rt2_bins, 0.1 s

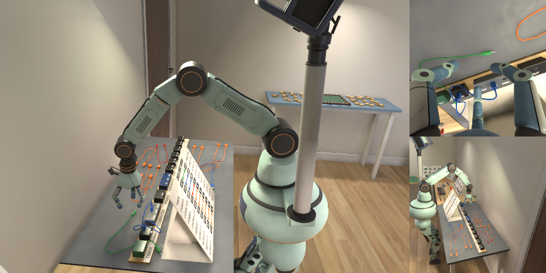R 535 41 96, -1 -4 -100, -79 -62 4, 63, tips 0 -47 147, 31 18 147, -31 18 147. Base. Camera 190 1021 843, 6 -91 -41, -100 -8 4

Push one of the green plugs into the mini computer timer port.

0 133 115 120 126 128 106 178 128 131 128 128 128 128 128 128 128 128 128 128
